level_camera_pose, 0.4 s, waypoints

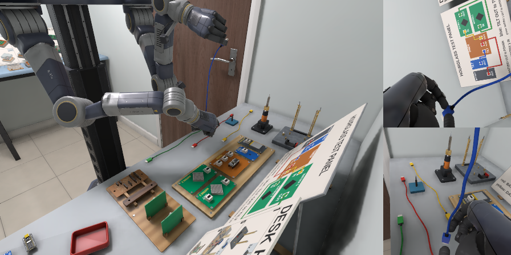R 53 425 669, -5 89 46, 99 -1 12, 13, tips 17 27 107, 17 67 108, 6 43 74, -10 40 66, -22 39 60. L 111 106 684, 87 47 17, -20 0 98, 2, tips 18 -34 107, 18 -58 108, 6 -45 62, -10 -43 56, -22 -42 51. Base. Camera 491, 1 53 85, 100 -1 0
R513606417495589546599499512013t500500500i500500500m500500500r500500500l500500500 L528526421587547517480500598002t500500500i500500500m500500500r500500500l500500500 B500500500

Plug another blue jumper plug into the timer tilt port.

R513606417496589546599498511012t500502500i500497500 L528526421587547517480500598000t501491496i502509494m500501500l501501500
